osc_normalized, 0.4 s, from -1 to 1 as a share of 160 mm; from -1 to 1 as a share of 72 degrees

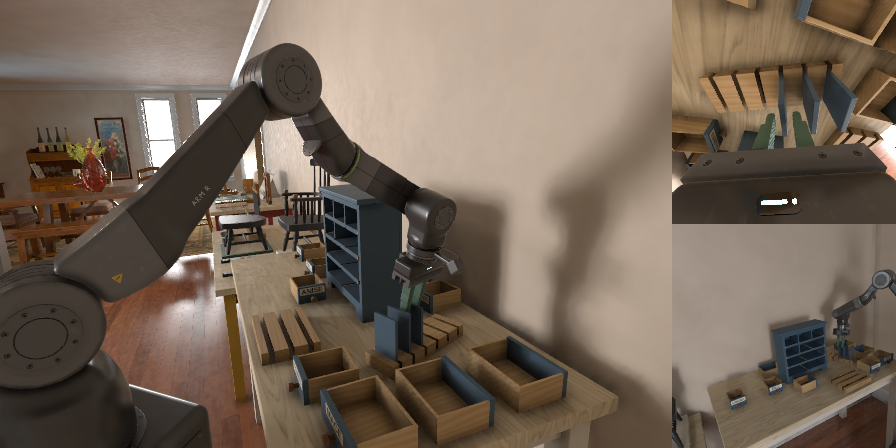R 389 523 896, -21 12 -97, -48 -88 0, 24. Base. Camera 533 -231 1252, -38 90 -21, 93 38 -4

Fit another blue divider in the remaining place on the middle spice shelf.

[0.004, 0.001, -0.099, 0.000, 0.000, 0.000, 0.56, 0.000, 0.000, 0.000]
